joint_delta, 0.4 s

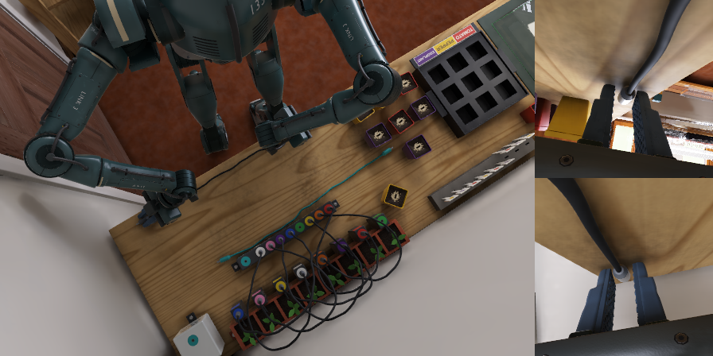R joints 93 47 -130 110 50 -98 -29, 419 -390 15, 16 -75 -64, 98 21 0, 19. L joints 95 6 -129 106 100 -98 18, 301 168 15, -16 74 -66, -98 -21 1, 19. Torso joints 372. Base. Camera 563 -92 1040, -13 7 -99, 34 94 2

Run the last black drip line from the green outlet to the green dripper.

R498499499499499501502481 L498499499499499501501483 B500500500
